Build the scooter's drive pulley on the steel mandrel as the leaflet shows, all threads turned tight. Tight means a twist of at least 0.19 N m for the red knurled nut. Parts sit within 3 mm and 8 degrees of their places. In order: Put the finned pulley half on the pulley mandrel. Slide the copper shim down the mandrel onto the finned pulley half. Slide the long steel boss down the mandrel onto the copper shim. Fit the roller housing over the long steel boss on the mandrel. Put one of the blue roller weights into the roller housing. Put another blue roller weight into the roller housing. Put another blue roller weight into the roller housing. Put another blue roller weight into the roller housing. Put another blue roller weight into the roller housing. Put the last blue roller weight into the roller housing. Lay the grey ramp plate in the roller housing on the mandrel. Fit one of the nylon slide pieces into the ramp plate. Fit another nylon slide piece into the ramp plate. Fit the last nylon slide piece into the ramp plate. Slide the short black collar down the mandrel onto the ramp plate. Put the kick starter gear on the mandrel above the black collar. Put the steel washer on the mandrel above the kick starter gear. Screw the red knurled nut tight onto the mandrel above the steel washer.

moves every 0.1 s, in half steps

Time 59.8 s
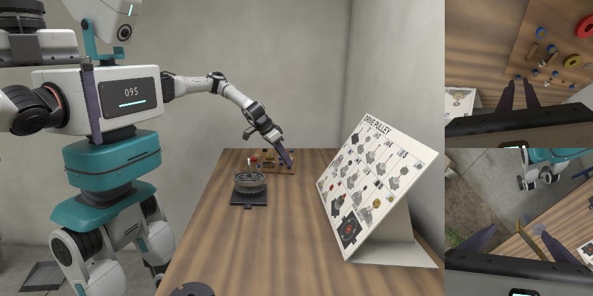C517 R431531355500600501581500558128e367499337 L563606524552585511480500598025e489525576

L498522499
L500516500500500500482
hold
hold
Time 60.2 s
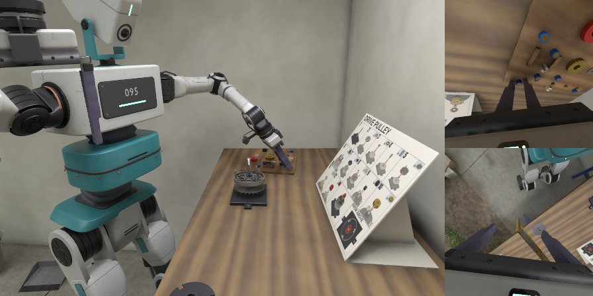C517 R431531355500600501581500558128e367499337 L563609524552585511480500598015e490525576

hold
L500498500
L500490500499500502500
L495482497499500506500
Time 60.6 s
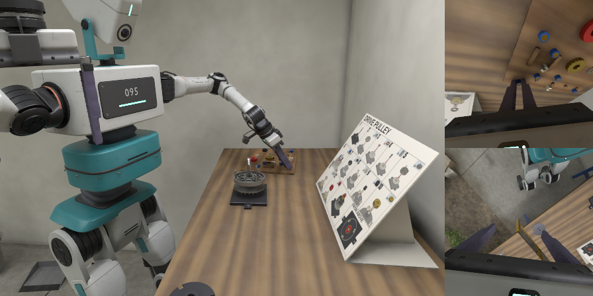C517 R431531355500600501581500558128e367499337 L562609524552585511480500598015e490525576

L480484490495500522500
L467490481492500541500
L460496472490500549500e530488477
L457502471491500552500e535488471
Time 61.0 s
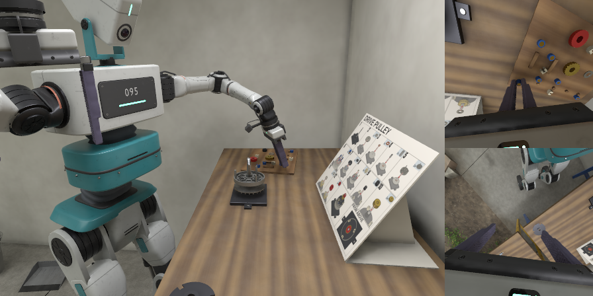C517 R431531355500600501581500558128e367498337 L557606521532594507480500598015e492523573

L456504472490500554500e540494467
L454504471488500553500e540498462
L456502472488500553500e540500458
L456504472491500552500e541504452
